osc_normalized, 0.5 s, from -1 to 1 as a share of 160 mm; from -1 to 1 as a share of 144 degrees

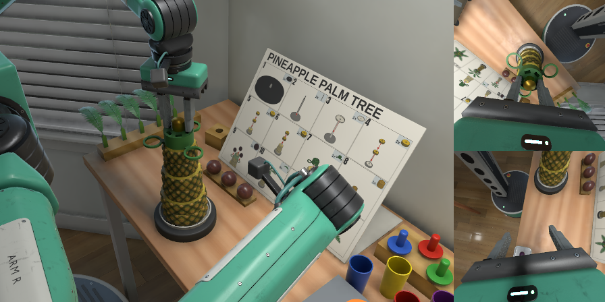R 326 -513 164, -14 51 -85, 97 26 0, 83. L 375 -258 266, 1 0 -100, -53 85 -1, 34. Camera -1 -835 727, 52 60 -61, 76 -65 0

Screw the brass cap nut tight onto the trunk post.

[0.000, 0.000, 0.000, 0.000, 0.000, 0.000, -0.51, 0.004, -0.001, -0.001, 0.001, 0.000, 0.201, 0.38]
